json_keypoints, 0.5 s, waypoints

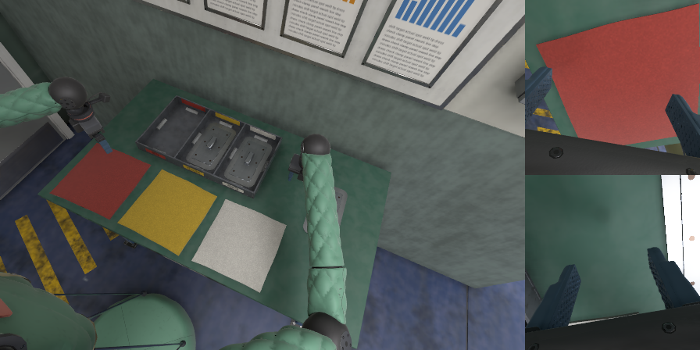R 793 -387 893, 0 0 -100, 3 -100 0, 66. L 598 310 943, 0 0 -100, -41 -91 0, 110. Base. Camera 267 -377 1735, 50 13 -86, 40 -91 10
{"right": {"points": [793.0, -387.4, 1012.6, 792.1, -344.7, 892.6, 794.8, -430.2, 892.6]}, "left": {"points": [597.9, 309.4, 1062.6, 571.7, 250.4, 942.4, 625.0, 368.9, 942.9]}, "base": [0.0, 0.0, 0.000]}

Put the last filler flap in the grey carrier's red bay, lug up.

{"right": {"points": [779.0, -508.5, 1001.7, 777.5, -465.5, 881.7, 781.0, -551.1, 881.6]}, "left": {"points": [598.1, 309.0, 1062.8, 571.8, 250.1, 942.5, 625.2, 368.6, 943.1]}, "base": [0.1, 0.0, 0.000]}
